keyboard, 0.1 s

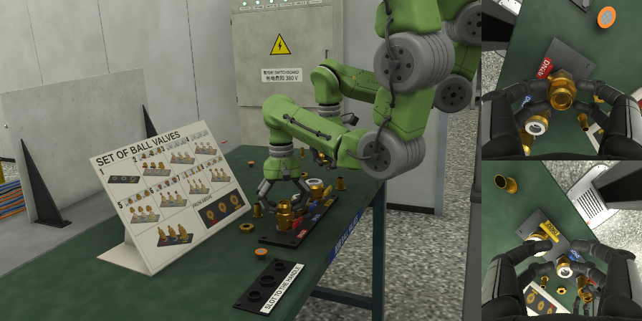R 222 402 1197, 0 100 0, 39 0 -92, 23, tips 19 -20 131, 18 19 131, -18 19 131, -18 -19 130. L 77 462 1057, 0 100 0, -100 0 -1, 35, tips 19 26 131, 18 -25 131, -18 -26 131, -18 26 131. Base. Camera 532, -2 29 96, 100 8 0

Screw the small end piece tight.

L> q12
